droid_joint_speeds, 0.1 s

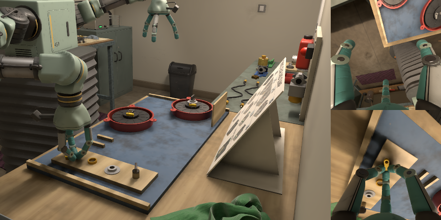R joints 60 79 -66 104 -129 103 96, 399 -488 39, 0 0 -100, 26 97 0, 3, tips 0 -10 147, 10 7 147, -6 4 146. L joints 113 26 -91 92 -111 122 -65, 491 107 289, 0 0 -100, 0 -100 0, 142, tips 0 82 147, 71 -41 147, -71 -41 147. Torso joints 367. Base. Camera 767 -1119 452, -18 91 -37, 98 20 3

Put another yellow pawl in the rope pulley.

[0.19, -0.01, 0.02, 0.06, -0.05, 0.30, -0.25, 1.00, 0.000, 0.000, 0.000, 0.000, 0.000, 0.000, 0.000, 0.000, 0.000, 0.00, 0.00, 0.00, 0.01, 0.00, 0.00, 0.00, 0.00, 0.000, 0.000, 0.000, 0.000, 0.000, 0.000, 0.000, 0.000, 0.000, 0.000, 0.000, 0.000, 0.00]
